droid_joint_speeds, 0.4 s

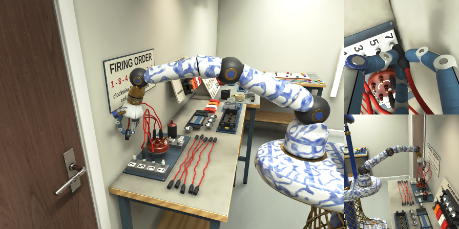R joints -16 58 -3 43 -3 62 61, 747 154 203, 31 -1 -95, 66 -71 23, 11, tips 0 -13 145, 13 7 145, -11 6 145. Torso joints 579. Base. Camera 271 894 623, 32 -87 -37, -94 -34 -3

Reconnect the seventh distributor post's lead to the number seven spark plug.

[0.04, 0.09, -0.02, 0.23, -0.02, -0.31, -0.04, 0.82, 0.000, 0.000, 0.000, 0.000, 0.000, 0.000, 0.000, 0.000, 0.000, 0.000, 0.000, 0.000, 0.000]
